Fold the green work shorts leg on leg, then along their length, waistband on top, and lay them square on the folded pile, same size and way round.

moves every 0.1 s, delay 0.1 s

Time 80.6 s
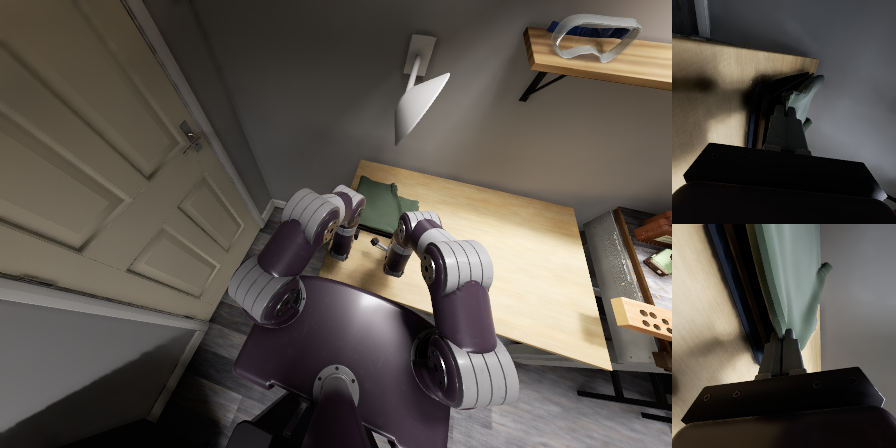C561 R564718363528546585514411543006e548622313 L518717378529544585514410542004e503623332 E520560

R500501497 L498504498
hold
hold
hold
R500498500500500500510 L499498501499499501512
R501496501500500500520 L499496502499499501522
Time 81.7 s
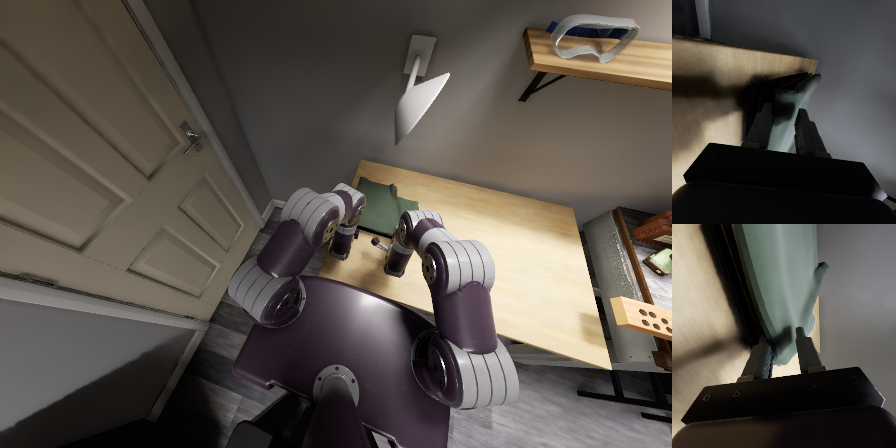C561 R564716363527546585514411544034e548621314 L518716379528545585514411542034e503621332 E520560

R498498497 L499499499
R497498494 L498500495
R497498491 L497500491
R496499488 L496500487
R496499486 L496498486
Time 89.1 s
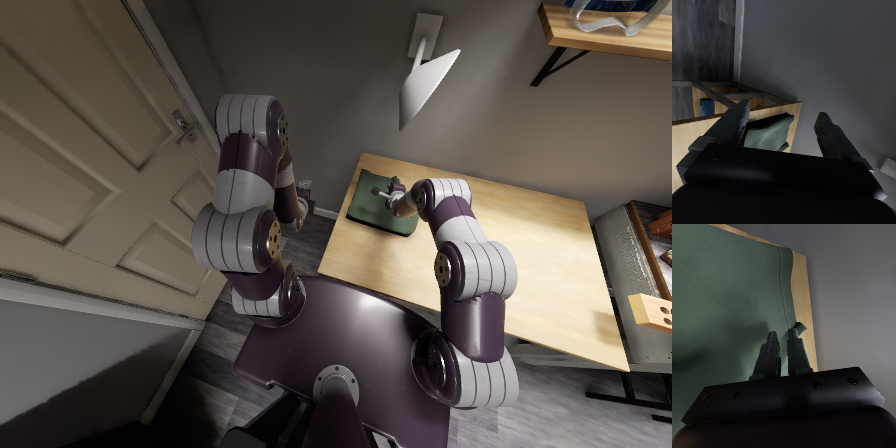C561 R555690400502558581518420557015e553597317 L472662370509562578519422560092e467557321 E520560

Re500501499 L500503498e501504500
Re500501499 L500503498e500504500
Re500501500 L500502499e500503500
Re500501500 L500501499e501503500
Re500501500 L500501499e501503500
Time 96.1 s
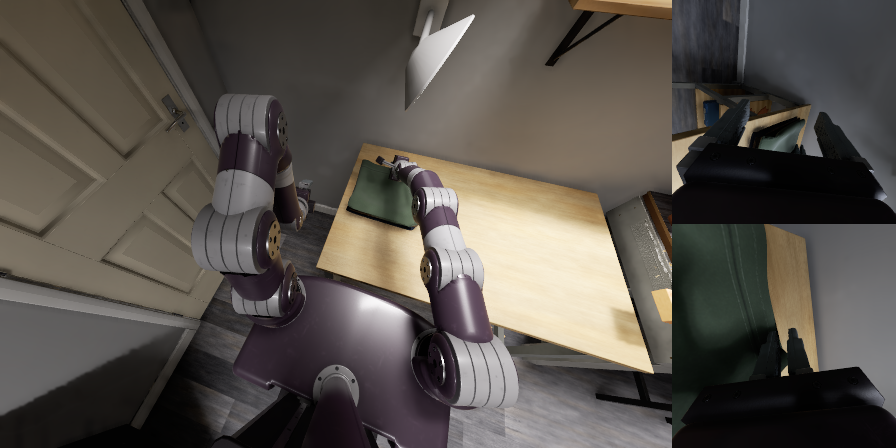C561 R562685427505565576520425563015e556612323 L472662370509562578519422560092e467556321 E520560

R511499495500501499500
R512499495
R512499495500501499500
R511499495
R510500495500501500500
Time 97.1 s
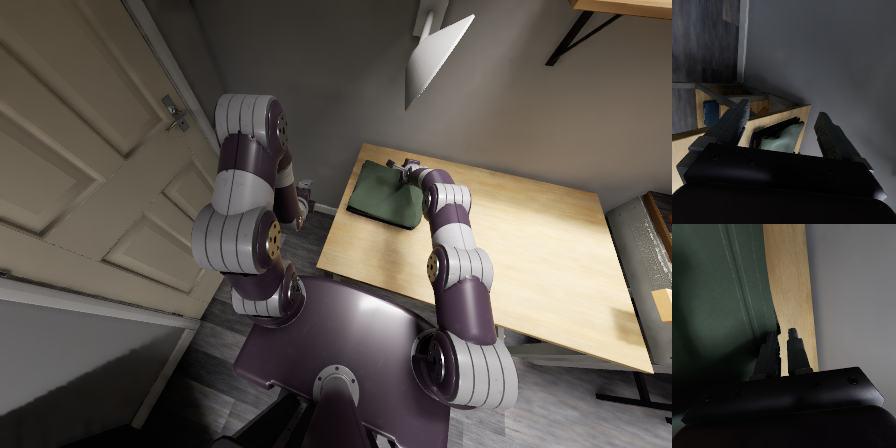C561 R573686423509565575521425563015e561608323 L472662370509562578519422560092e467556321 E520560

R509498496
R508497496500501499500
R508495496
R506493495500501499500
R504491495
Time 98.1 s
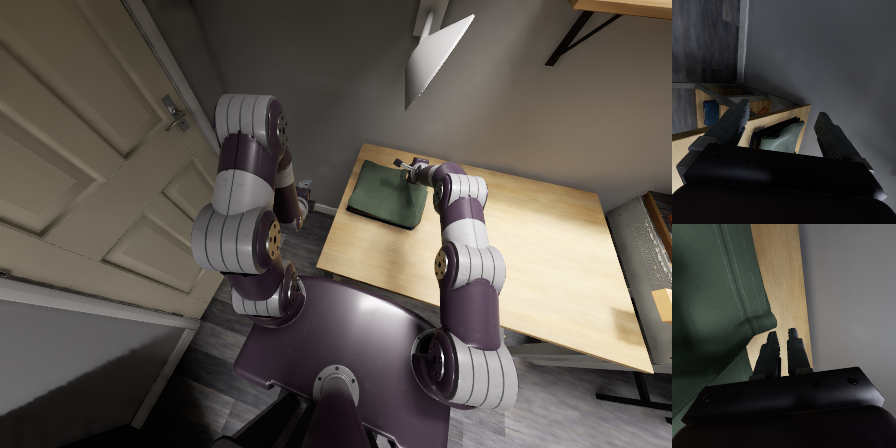C561 R579679419512565575520424562015e564598321 L472662370509562578519422560092e467556321 E520560

R498485491
hold
R500498499
hold
hold
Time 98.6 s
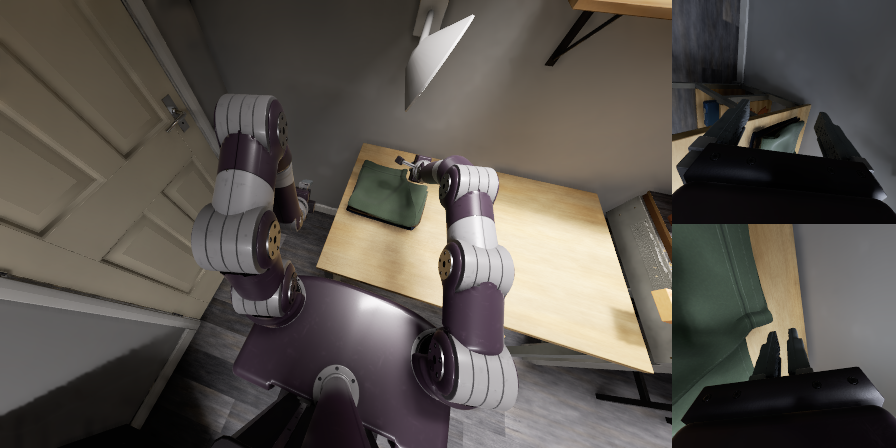C561 R578674416512565575520424562015e564591320 L472662370509562578519422560092e467556321 E520560

R504495491500501500504
R508492482500502499511
R511490477499502498500
R513490475499502498519
R514489473
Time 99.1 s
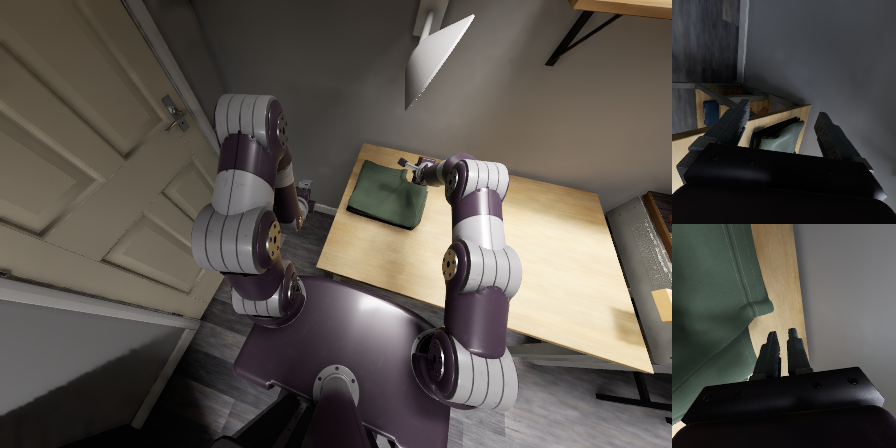C561 R581671410514565575520424562015e564585317 L472662370509562578519422560092e467556321 E520560

R515489470499502499526
R517488468499503498500
R518489466499503498510
R519490464499503498500
R518491463499503497508
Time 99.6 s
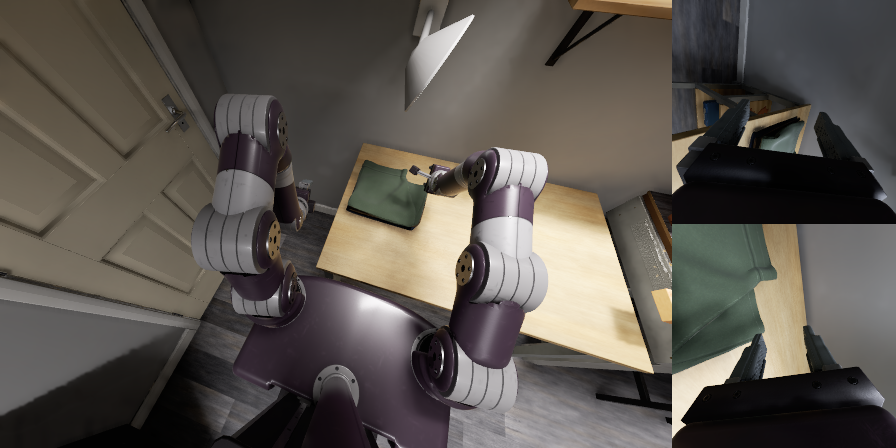C561 R589666394519565573521424562053e568572310 L472662370509562578519422560092e467557321 E520560

R519493462499503497500
R520493462498504497508
R519493462498505497500
R519494462498505497508
R519494463498504497500
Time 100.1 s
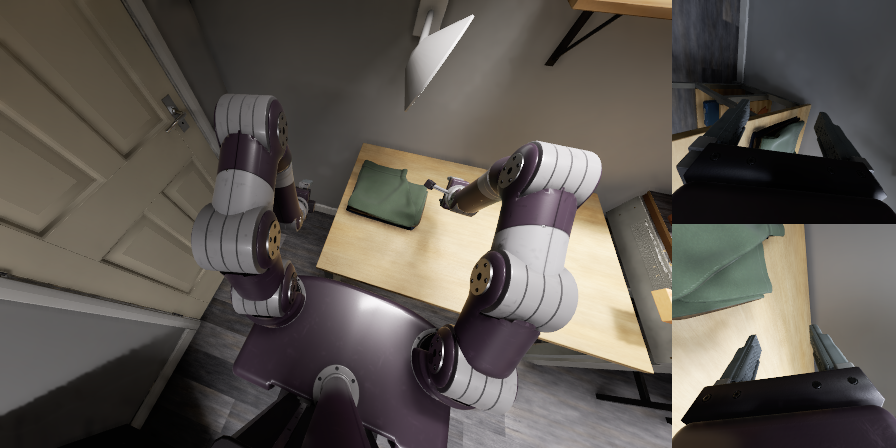C561 R599662375527565571521424562069e572563302 L472662370509562578519422560092e467557321 E520560

R518495464498504496507
R517495466499504496500
R516496467499504497506
R515497470498503498500
R514498473498503498504
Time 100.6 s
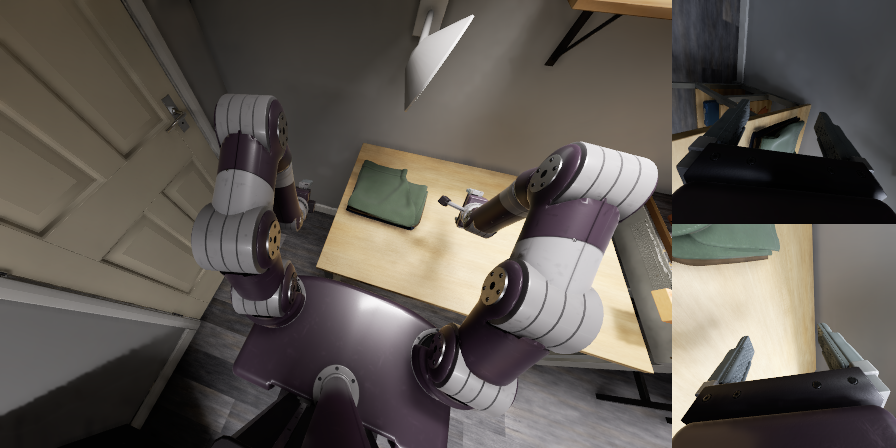C561 R608659356535565567521424562090e576557294 L472662370509562578519422560092e467557321 E520560

R512499476499503498500
R510499479499503498500
R506499488
hold
R500499499
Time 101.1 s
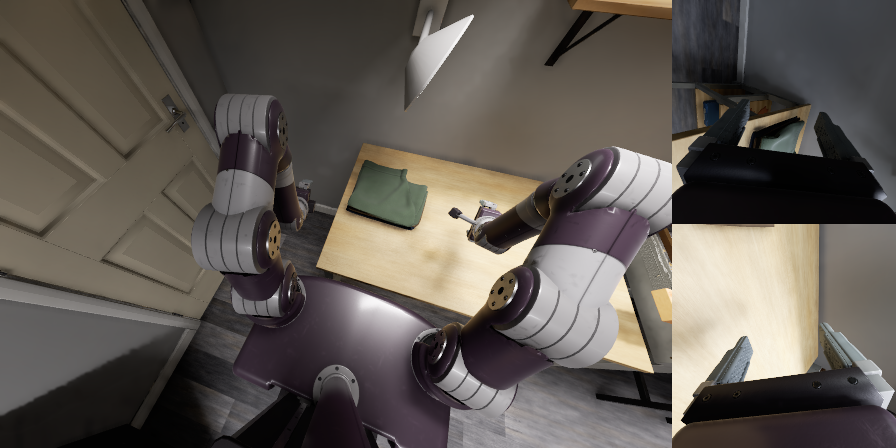C561 R614659345540565564521425563094e579555289 L472662370509562578519422560092e467557321 E520560

hold
hold
hold
hold
hold
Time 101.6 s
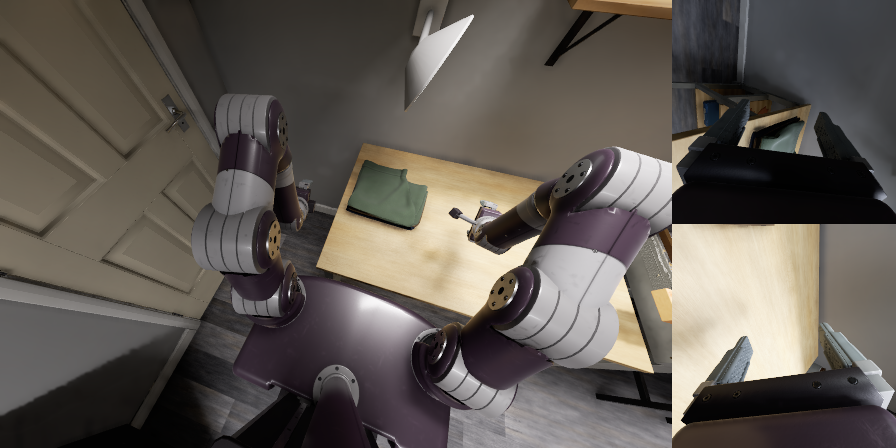C561 R614659345540565564521425563094e579555289 L472662370509562578519422560092e467557321 E520560

hold
hold
hold
hold
hold
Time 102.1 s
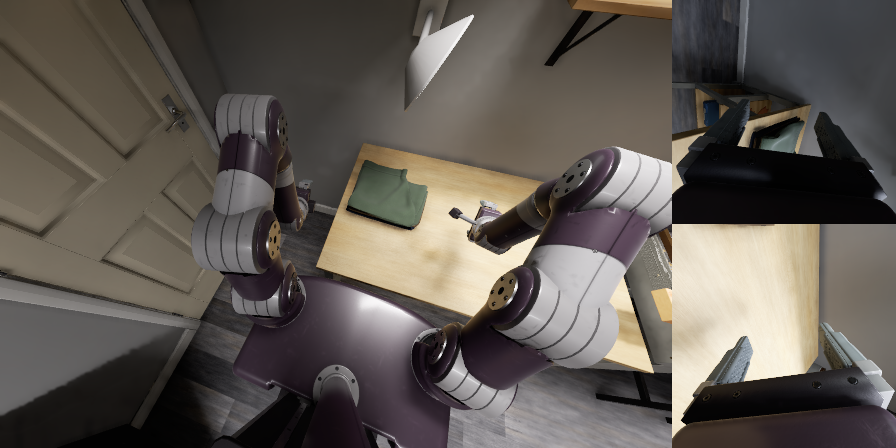C561 R614659345540565564521425563094e579555289 L472662370509562578519422560092e467557321 E520560

done
